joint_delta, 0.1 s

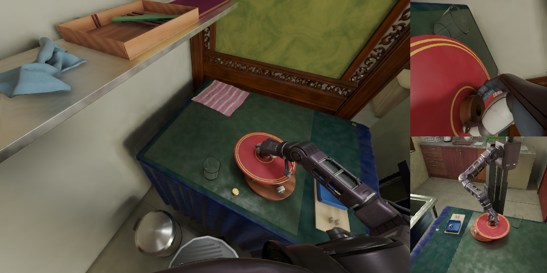R joints -3 58 -12 103 56 -42 -38, 451 -333 137, 29 -27 -92, 68 73 0, 41, tips 13 13 105, 20 66 105, 5 66 105, -9 36 47, -18 35 43. Torso joints 822. Base. Camera 125 -15 723, 62 -9 -78, -15 -99 0

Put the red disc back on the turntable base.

R354570563513581600448485t501525494i499488498m500487497r500500500l500500500 B500500500
